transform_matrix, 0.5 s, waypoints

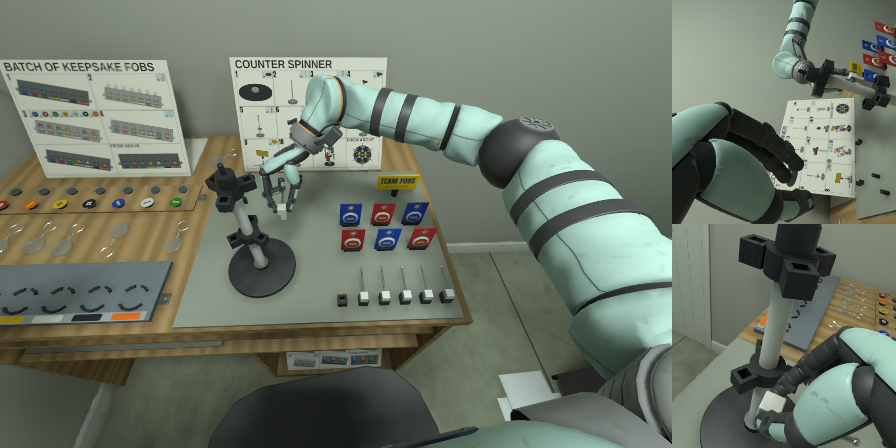R 444 23 184, -52 6 -85, 13 99 -1, 4, tips 13 27 104, 14 50 105, 5 37 53. L 332 366 311, 56 -20 -80, -30 85 -43, 14, tips 12 -26 105, 20 -53 106, 6 -53 105. Base. Head -10 48. Camera 110 -13 551, 60 -12 -79, -18 -98 2
right matrix: -0.843 0.129 -0.522 0.444 0.113 0.992 0.062 0.023 0.525 -0.007 -0.851 0.184; gripper: 0.004; thumb: 0.013 0.027 0.104; index: 0.014 0.050 0.105; middle: 0.005 0.037 0.053
left matrix: -0.771 -0.304 0.560 0.332 -0.482 0.852 -0.202 0.366 -0.416 -0.426 -0.803 0.311; gripper: 0.014; thumb: 0.012 -0.026 0.105; index: 0.020 -0.053 0.106; middle: 0.006 -0.053 0.105
base: 0.000 0.000 0.000
head: -0.181 0.837

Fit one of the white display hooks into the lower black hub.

right matrix: -0.848 0.129 -0.514 0.455 0.110 0.992 0.067 0.088 0.518 0.000 -0.855 0.188; gripper: 0.000; thumb: 0.015 0.044 0.098; index: 0.016 0.034 0.099; middle: 0.005 0.038 0.053
left matrix: -0.771 -0.303 0.560 0.332 -0.482 0.852 -0.203 0.366 -0.416 -0.427 -0.803 0.311; thumb: 0.012 -0.025 0.105
